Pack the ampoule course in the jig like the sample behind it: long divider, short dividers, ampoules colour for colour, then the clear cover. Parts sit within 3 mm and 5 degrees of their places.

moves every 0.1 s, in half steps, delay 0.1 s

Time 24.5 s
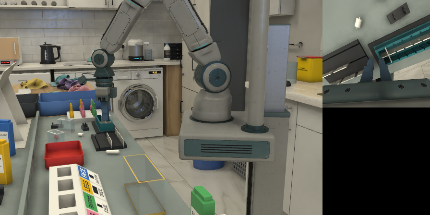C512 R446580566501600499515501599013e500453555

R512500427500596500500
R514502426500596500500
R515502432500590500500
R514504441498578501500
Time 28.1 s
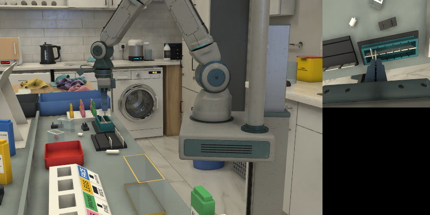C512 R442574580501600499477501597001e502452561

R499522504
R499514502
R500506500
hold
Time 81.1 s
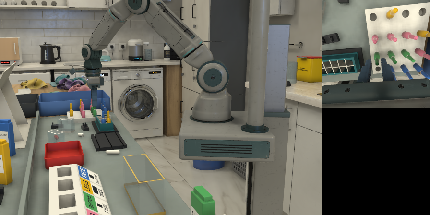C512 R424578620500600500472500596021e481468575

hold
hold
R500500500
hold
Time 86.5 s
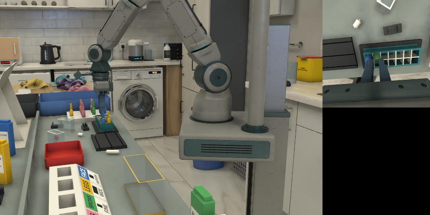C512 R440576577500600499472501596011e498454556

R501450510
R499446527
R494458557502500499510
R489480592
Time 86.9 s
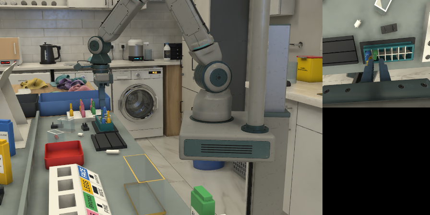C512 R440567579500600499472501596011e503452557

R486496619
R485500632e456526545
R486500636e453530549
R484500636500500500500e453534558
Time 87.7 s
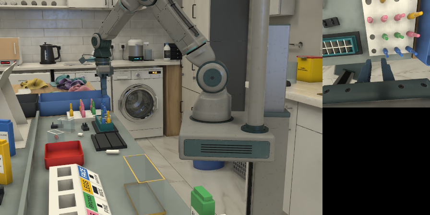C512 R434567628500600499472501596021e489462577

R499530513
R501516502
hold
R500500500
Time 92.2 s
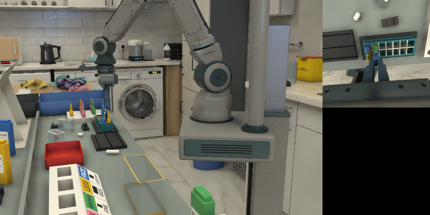C512 R445570579501600500472500596007e506451557

R500510500
R500510500
R500512500
R500512500
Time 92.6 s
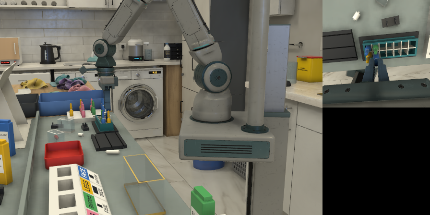C512 R445572579501600500472500596007e504451557

R500512500
R500510500
R500510500
R500510500
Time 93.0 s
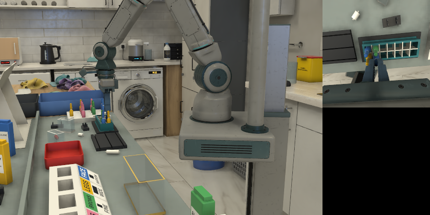C512 R445574579501600500472500596007e503452557

R500510500
R502508499
hold
R500502500
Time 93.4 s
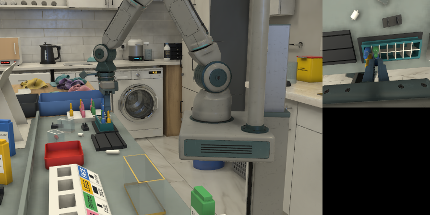C512 R445576579501600500472500596007e501453557

hold
hold
R500502500500500500505
hold
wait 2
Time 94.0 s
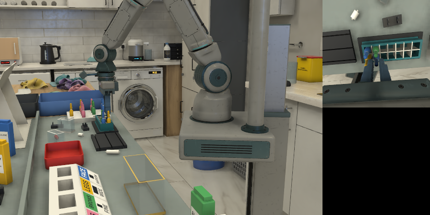C512 R445576579501600500472501596012e501453557

R500486500
R500466500
R494450508
R482444519
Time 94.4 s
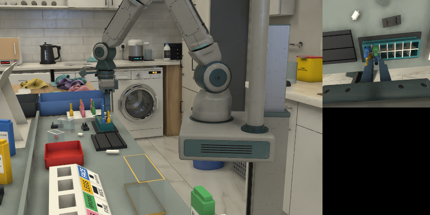C512 R445573579501600500472501596012e503452557

R460456537500500500510
R437478560e455522510
R417496577
R405502587
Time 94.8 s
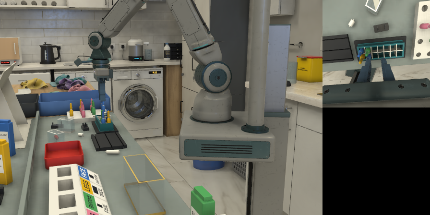C512 R437564586500600499472501596022e502452559

R402500592
R402500593
R402500592
R403500589
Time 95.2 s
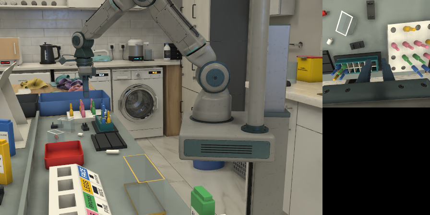C512 R417565605501600499472501596022e484464567

R417506577
R436520558
R460532535
R481538515502500501500
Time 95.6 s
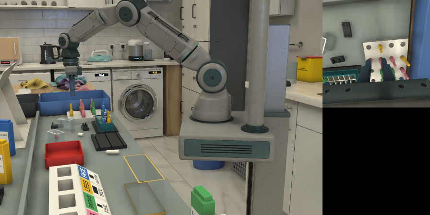C512 R398568622501600499471501596022e469482580

R495530503
R499514498
hold
hold
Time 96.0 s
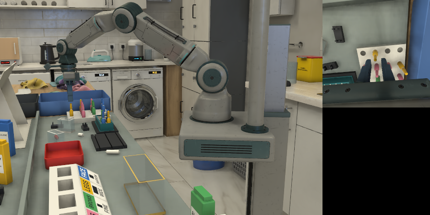C512 R397573623500600500472500596022e468484580

hold
R501502498
R501508496
R501514496
R501520498
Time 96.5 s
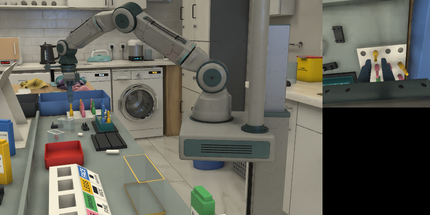C512 R397574622500600500471500596022e468484580

R502520499
R502520499e493508496
R500514500e493508496
R500508500500500500484
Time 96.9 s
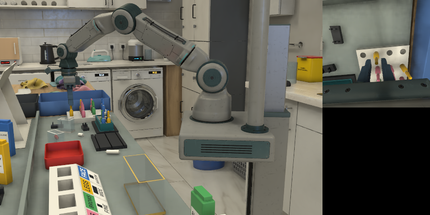C512 R397577622500600500471500596022e467485579

hold
hold
hold
R498498501
R500482500
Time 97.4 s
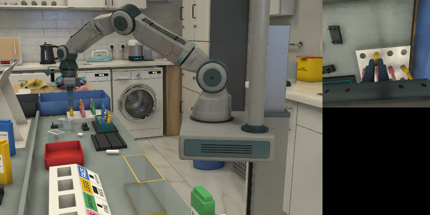C512 R397578622500600500471500596007e467486579

R502460499
R511428495
R524408488
R548408471
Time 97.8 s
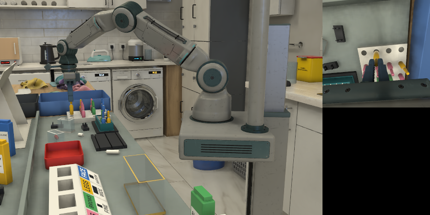C512 R399568621500600500471500596007e471479577

R571426457
R589458444
R596484434
R598498423e581434452
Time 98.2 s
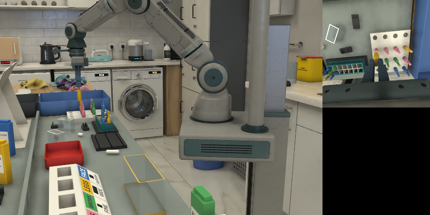C512 R412555614500600500471500596007e483466571

R592502416e579444455
R582508409e575454462
R569520408498500499500e562466469
R549542419
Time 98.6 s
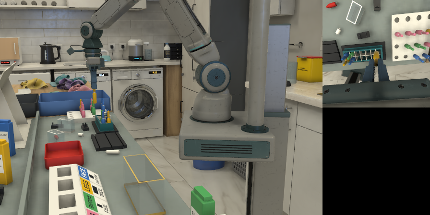C512 R433556594500600500472500596007e503452561

R531560436
R515556463
R506540484500500500500
R501520496
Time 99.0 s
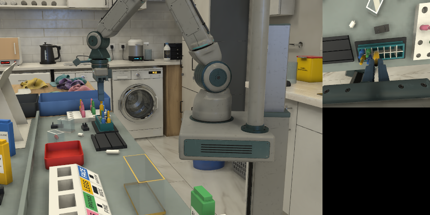C512 R439566583501600500472501596007e502452558

hold
hold
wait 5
R498502499
R498504499
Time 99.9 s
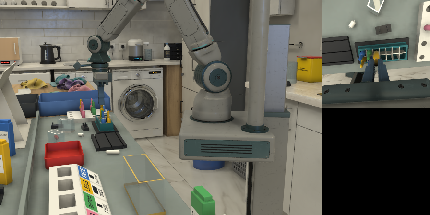C512 R439568582500600500472500596007e502452558

R499504498
R500506500
R500506500
R500508500
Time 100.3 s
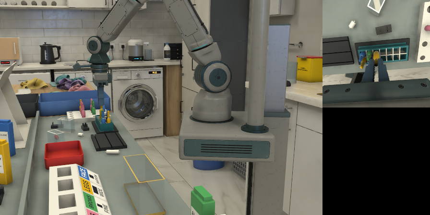C512 R439569582500600500472500596007e501453558

R500510500
R500512500
R500512500
R500510500
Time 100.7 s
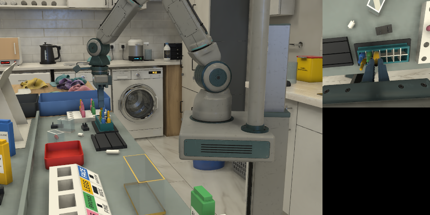C512 R438571582500600500472500596007e500454558

R500510500
R500512500
R502512499
R502512501
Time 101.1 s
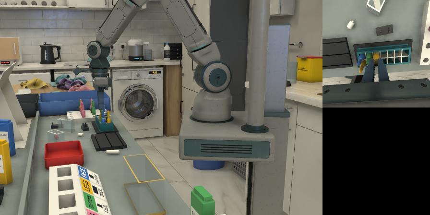C512 R438574582500600500472500596007e498454558

R501510502
R500508500
R499506498
R499504498
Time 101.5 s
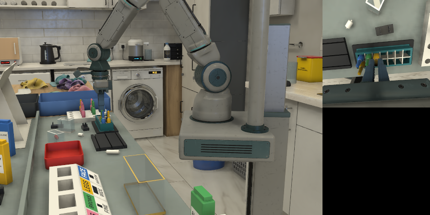C512 R439576582500600500472500596007e497455558

R500502500
hold
hold
R500502500500500500505
hold
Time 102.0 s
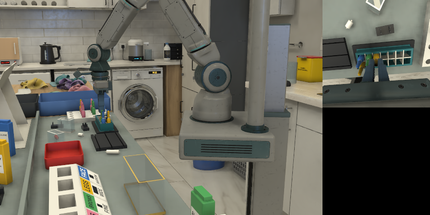C512 R439576582500600500472500596008e497455558

hold
hold
R500490500
R500472500
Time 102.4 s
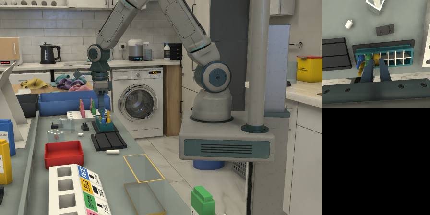C512 R439576582500600500472500596012e496455558

R499454502
R496442509
R483452523500500500510
R466474544
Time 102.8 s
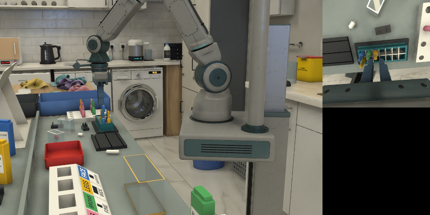C512 R438566583500600500472500596014e501453558

R449496567
R435502585
R428500595
R426500596
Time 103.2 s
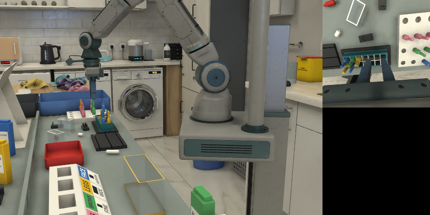C512 R426565598500600499472501596022e494457563

R435508585e437554537
R449524567
R466534544
R481536523
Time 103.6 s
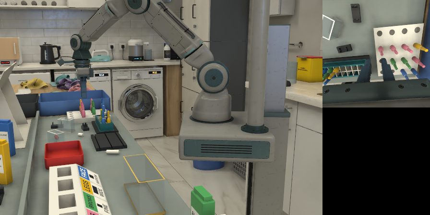C512 R413569615501600499471501596022e479470573

R492526510
hold
hold
hold
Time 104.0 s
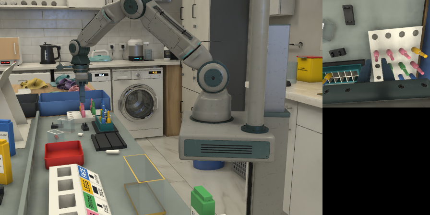C512 R412572616500600499472501596022e477472574

hold
R502512499
R502524499
R500528500
R500522500
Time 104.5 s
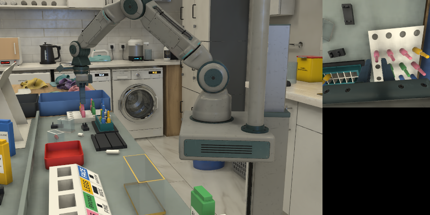C512 R412575616500600499472501596022e476473574

R500514500
R500508500500500500484
hold
hold
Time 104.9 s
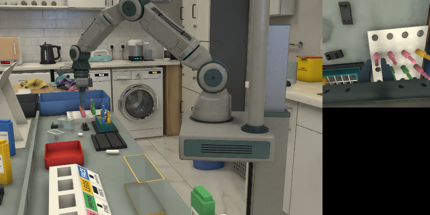C512 R412578616500600499472501596007e475474574

hold
R500498500
R500480500
R502458499
R507434496
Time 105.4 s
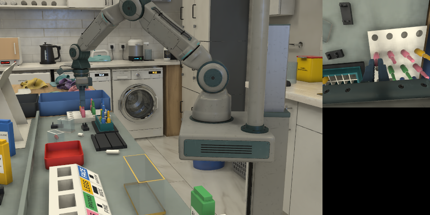C512 R412576616500600499472501596007e476473574

R518426491
R540446477
R564474459
R581494438
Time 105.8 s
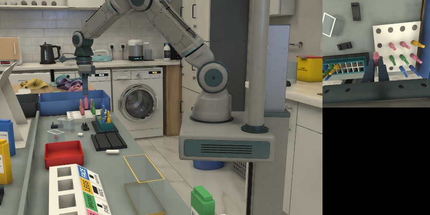C512 R420563611500600499471501596007e486463570

R592498424
R591500412
R579502407e570458459
R557508415
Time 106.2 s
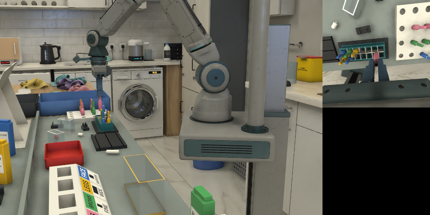C512 R438563594500600500472500596007e502452562

R536514431
R518522458
R508526482
R503520495
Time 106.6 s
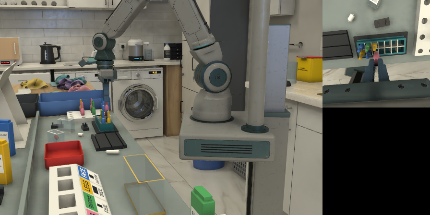C512 R444566584500600500472500596007e506450559

hold
R500500500
hold
hold
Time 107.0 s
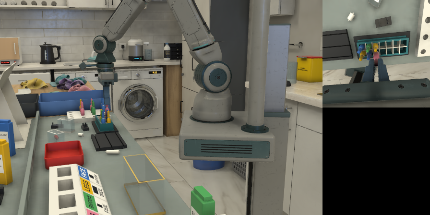C512 R444568584500600500472500596007e505451559

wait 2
R498500501
R498502499
R498504499
hold
